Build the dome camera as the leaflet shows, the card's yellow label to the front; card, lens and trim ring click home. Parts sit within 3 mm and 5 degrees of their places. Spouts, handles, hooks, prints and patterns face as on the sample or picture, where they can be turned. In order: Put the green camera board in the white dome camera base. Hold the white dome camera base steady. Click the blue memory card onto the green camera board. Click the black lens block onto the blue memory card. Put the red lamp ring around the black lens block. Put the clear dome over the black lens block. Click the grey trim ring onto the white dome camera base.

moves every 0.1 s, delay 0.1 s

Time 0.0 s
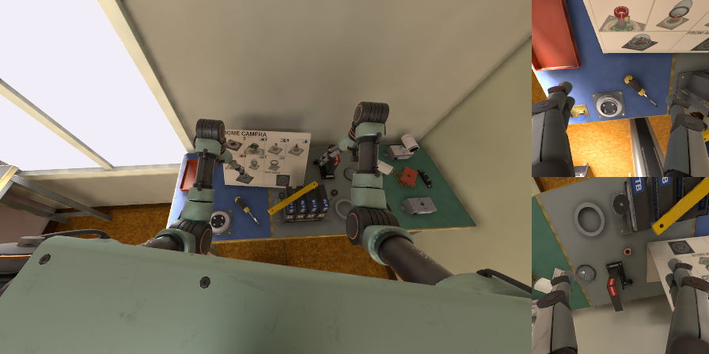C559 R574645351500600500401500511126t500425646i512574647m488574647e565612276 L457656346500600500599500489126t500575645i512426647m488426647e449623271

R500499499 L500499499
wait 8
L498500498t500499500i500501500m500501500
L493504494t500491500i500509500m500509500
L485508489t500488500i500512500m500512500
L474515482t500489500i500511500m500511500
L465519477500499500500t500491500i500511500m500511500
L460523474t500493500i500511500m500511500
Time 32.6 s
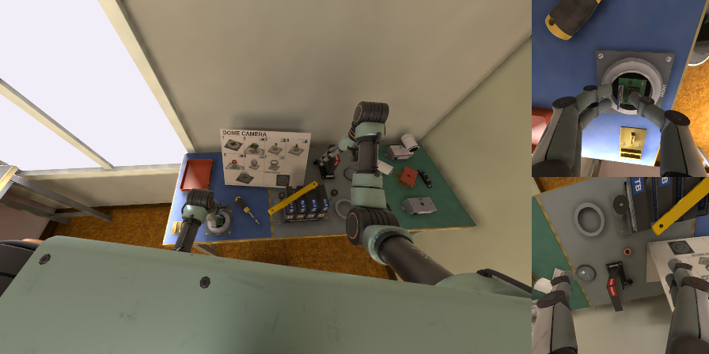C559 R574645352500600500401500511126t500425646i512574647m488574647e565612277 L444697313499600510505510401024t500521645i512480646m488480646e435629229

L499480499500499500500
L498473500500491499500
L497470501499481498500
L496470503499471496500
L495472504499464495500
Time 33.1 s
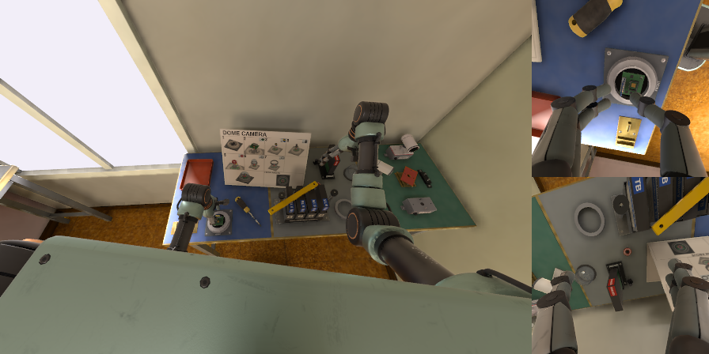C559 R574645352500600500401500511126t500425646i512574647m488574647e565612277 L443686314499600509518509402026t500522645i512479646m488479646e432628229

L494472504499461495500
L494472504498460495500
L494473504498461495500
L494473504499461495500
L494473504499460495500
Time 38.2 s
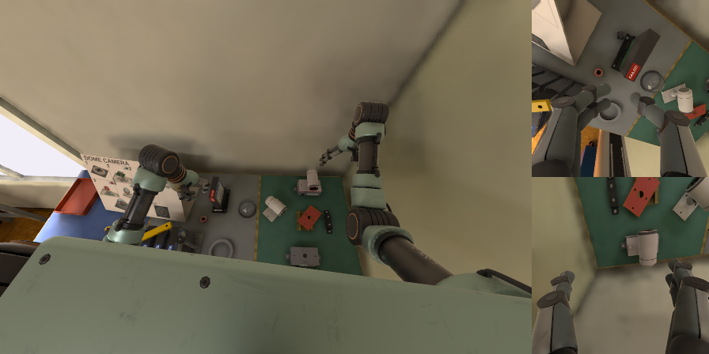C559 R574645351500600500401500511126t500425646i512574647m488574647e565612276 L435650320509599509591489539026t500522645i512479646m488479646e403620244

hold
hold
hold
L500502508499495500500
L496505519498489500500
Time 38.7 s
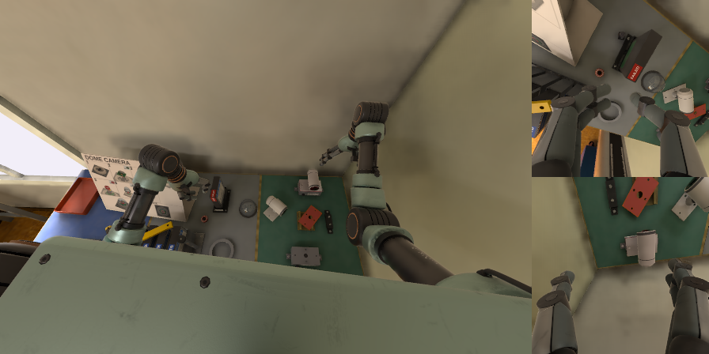C559 R574645351500600500401500511126t500425646i512574647m488574647e565612277 L436651320509599509591488539026t500522645i512479646m488479646e404620245

L494509534497483499500
L492513545496478499500
L493516550495476500500
L493518550494475500500
L494523542494478501500
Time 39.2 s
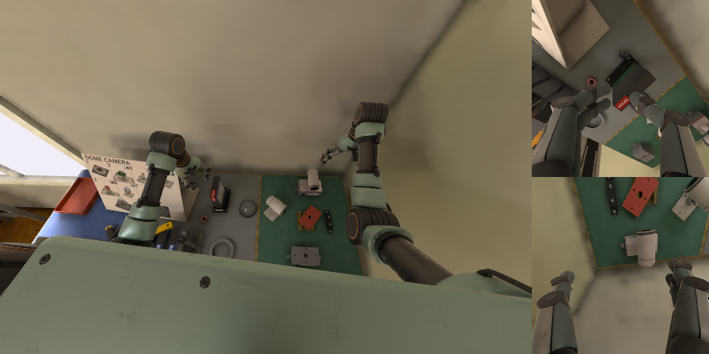C559 R574645352500600500401500511126t500425646i512574647m488574647e566612277 L433657339508600505575491566026t500522645i512479646m488479646e414622261

L493530533494480501500
L494535519494483501500
L495537509494484500500
L497537500494484499500
L499535495493483498500
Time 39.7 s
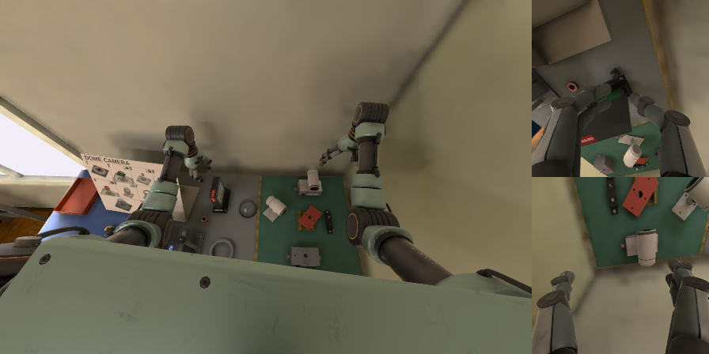C559 R574644351500600500401500511126t500425646i512574647m488574647e565612276 L429673353508600495547501588026t500522645i512479646m488479646e423618276

L502533491494482497500
L503531490494482497500
L503526491496487498500
L502519495498492499500
L501510496
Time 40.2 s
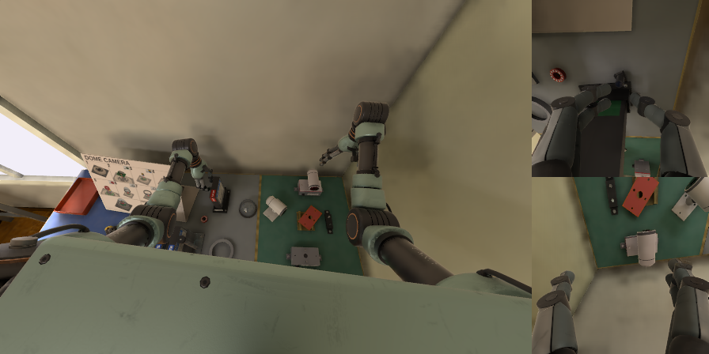C559 R574645351500600500401500511126t500425646i512574647m488574647e566612276 L430690350515598487520510597026t500522645i512479646m488479646e425617279

L501502498
L501499498500500500500
L500499499
hold
hold
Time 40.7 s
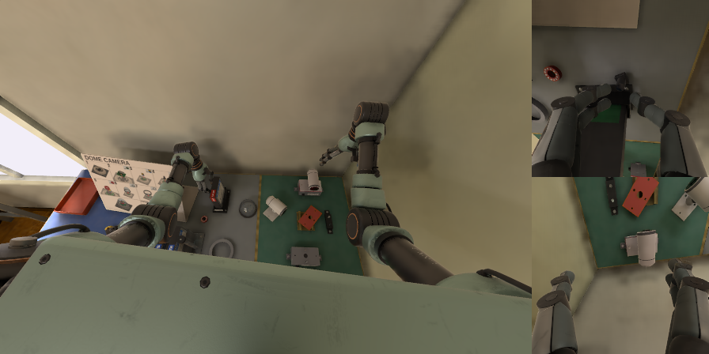C559 R574645351500600500401500511126t500425646i512574647m488574647e565612276 L430693349516598486517511598026t500522645i512479646m488479646e425617280

hold
L499506499
L499514498
L500518498
L500515499
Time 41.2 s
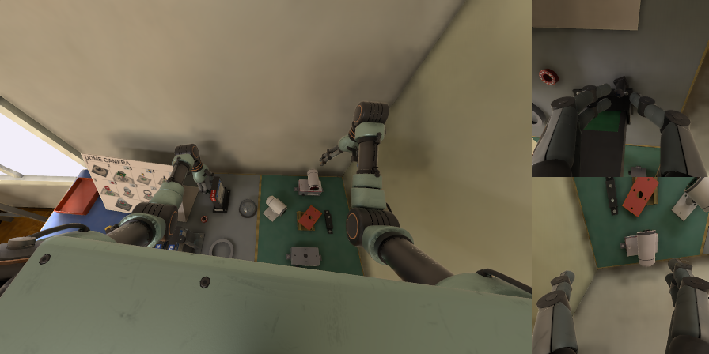C559 R574644351500600500401500511126t500425646i512574647m488574647e566612276 L430697349516598486517511598026t500522645i512479646m488479646e425617281

L500508500
L500502499
hold
hold
hold
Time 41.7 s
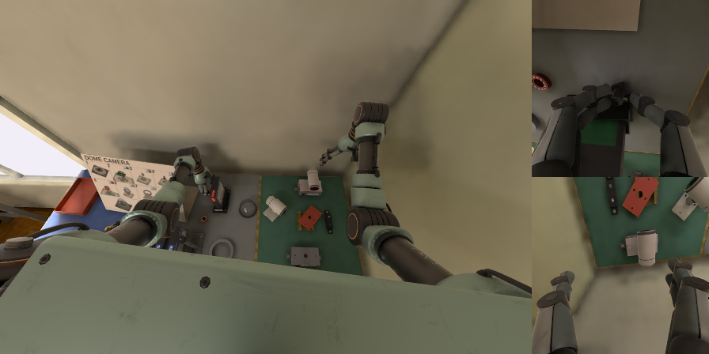C559 R574644351500600500401500511126t500425646i512574647m488574647e565612276 L430701349516598486517511598026t500522645i512479646m488479646e426616282

hold
L501500499t500496500i500503500m500503500
Lt500495500i500504500m500504500
Lt500495500
Lt500495500i500504500m500504500
Lt500495500i500504500m500504500
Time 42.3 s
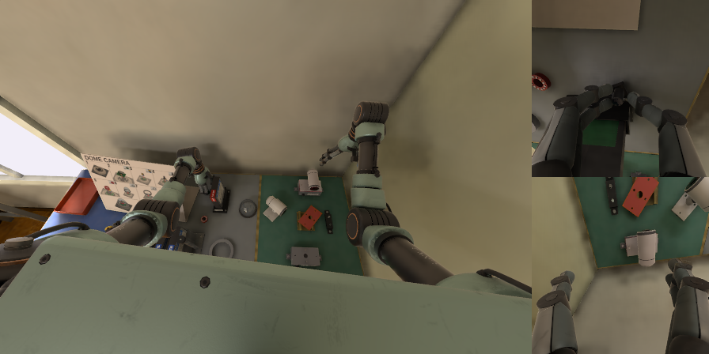C559 R574645351500600500401500511126t500425646i512574647m488574647e565612276 L430701349516598486517511598018t500518645i512482646m488482646e427616283

Lt500495500i500504500m500504500
Lt500495500i500504500m500504500
Lt500495500i500504500m500504500
Lt500501500i500504500m500499500
L500498498t500497499i500501500m500502500
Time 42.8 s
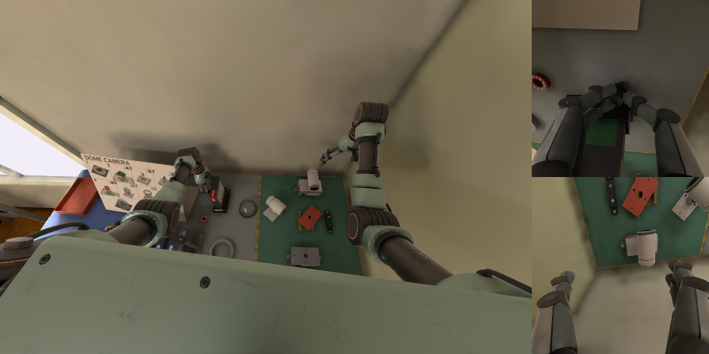C559 R574645351500600500401500511126t500425646i512574647m488574647e565612276 L430701349516598486517511598008t500512646i512487646m488486647e427616283

L500490498t500492496i500504498m500505498
L500481499501502500500t500487495i500507497m500509497
L498470502502509500500t500491496i500506497m500507497
L497465505504518500500i500507497m500507497
L496463508506528501500t500492496
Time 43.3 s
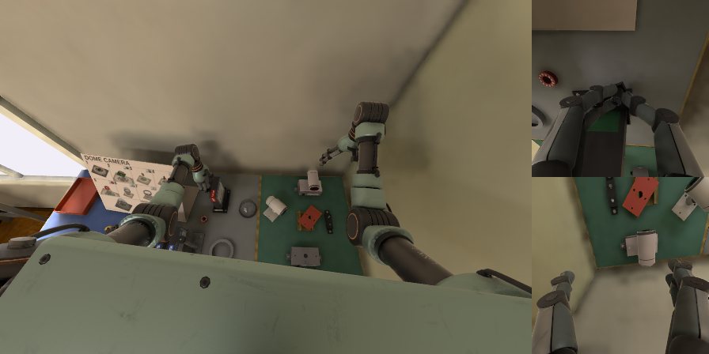C559 R574645351500600500401500511126t500425646i512574647m488574647e566612276 L430694350515598487522510597006t500510645i512488646m488487646e425617280

L495467508507535501500t500491496m500508497
L496469508507538501500
L496471506506540501500t500490496i500508497
L498474503505540502500
L499477501505539502500
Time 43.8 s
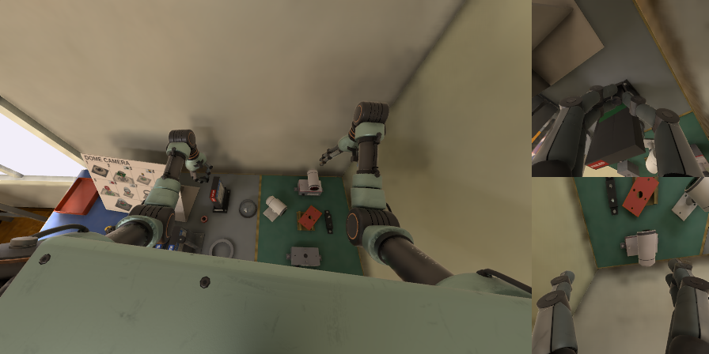C559 R574645351500600500401500511126t500425646i512574647m488574647e565612276 L427677354507599492574501567005t500510645i512488646m488488646e424617279

L501480498504540501500m500508497
L500481496503541501500t500489495
L500483494502540502500i500509497m500509497
L500484493502540502500
L500486491502541502500
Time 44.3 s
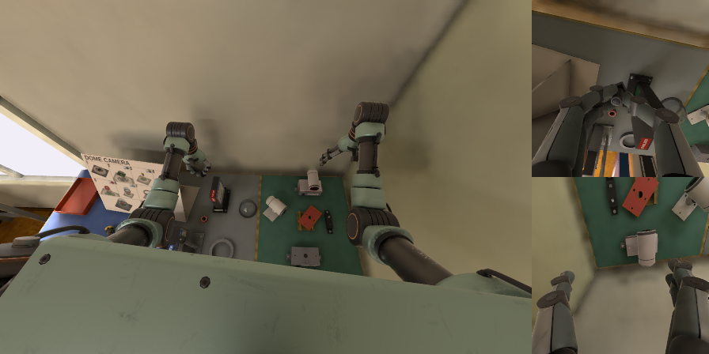C559 R574644351500600500401500511126t500425646i512574647m488574647e565612276 L426667354499600496600501503005t500510645i512488646m488488646e423618277

L499487489501541502500
L499488487500540502500i500509496
L499488487500539502500
L498489487500540502500
L497489486500541502500
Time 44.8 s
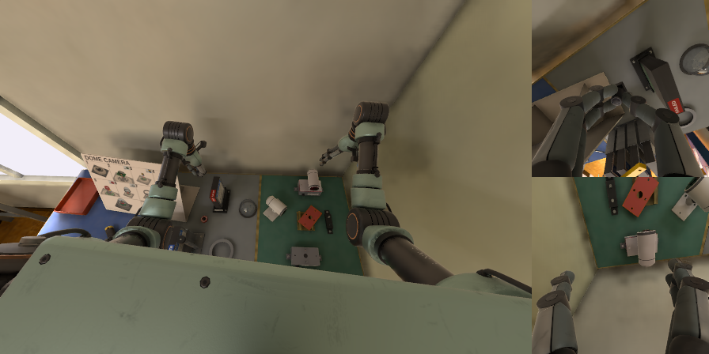C559 R574645351500600500401500511126t500425646i512574647m488574647e565612276 L426661349495600500578504437005t500510645i512488646m488488646e422621271

L496490485499541502500
L495490485499540503500
L495489485499540503500
L495489484499540503500
L494489482499541503500
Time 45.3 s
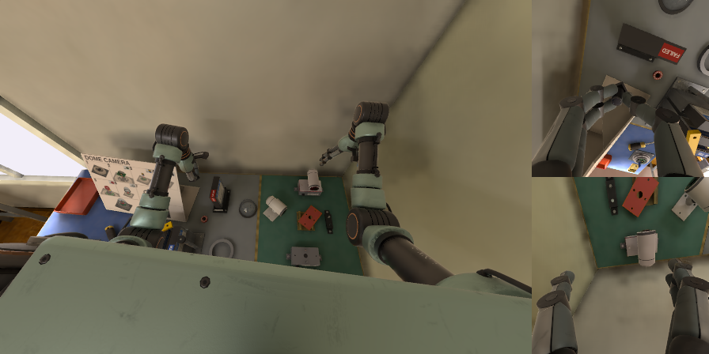C559 R574645351500600500401500511126t500425646i512574647m488574647e566612276 L424656342492600505517506402005t500510645i512488646m488488646e417622264

L493489482499539503500
L491488482499536504500
L491489484499532504500
L493491487499524502500
L495493490500517501500
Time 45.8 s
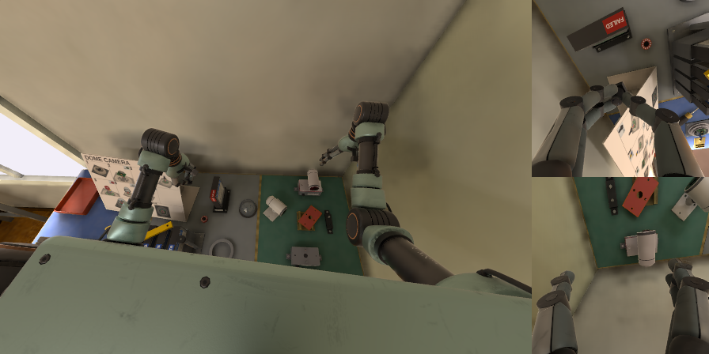C559 R574644351500600500401500511126t500425646i512574647m488574647e566612276 L420651334490599509452503412005t500510645i512488646m488488646e407620256

L497496494500508501500
L499498497
hold
L501499499500500500500
B499501500
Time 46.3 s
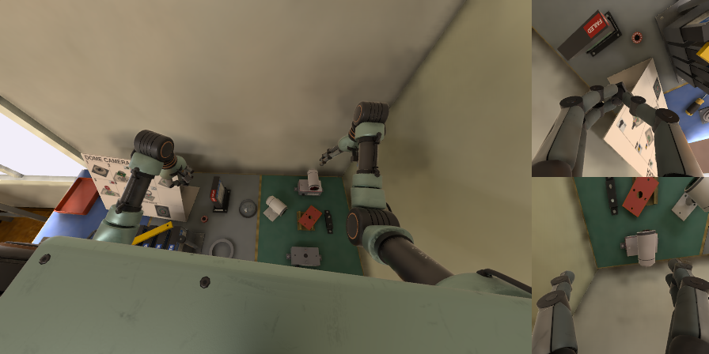C559 R574645351500600500401500511126t500425646i512574647m488574647e566612277 L419649332490599510439502421005t500510645i512488646m488488646e402618254

B495505499
B487513497
B477522496
B468531494
B461538493
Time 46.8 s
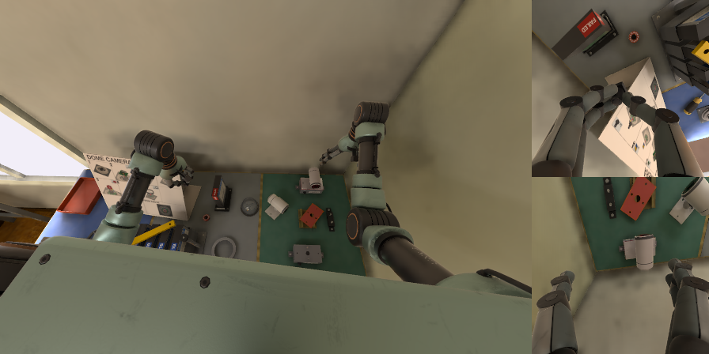C559 R573645350499600499401499511126t500425646i512574647m488574647e563612274 L418649331490599510439501421005t500510645i512488646m488488646e399617251

B456544491
B453546491
B452547491
B455544492
L502499501 B458542492
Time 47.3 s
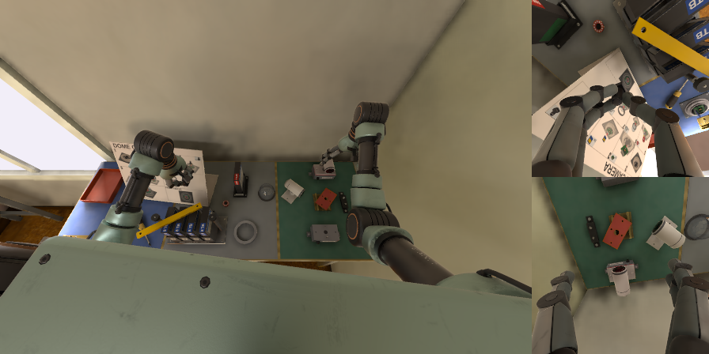C559 R574644351500600500401500511126t500425646i512574647m488574647e566612277 L419649332490599510439502421005t500510645i512488646m488488646e402618254

B463536492
B470530494
B479521496
B489511498
hold
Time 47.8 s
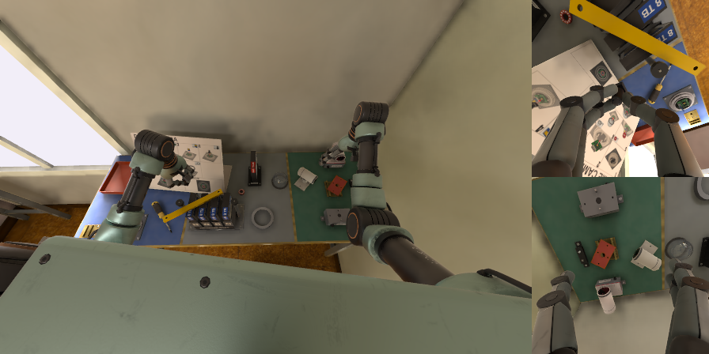C559 R575644352500600500401500511126t500425646i512574647m488574647e567612278 L419649333491599511439503421005t500510645i512488646m488488646e404618256

hold
hold
hold
hold
hold
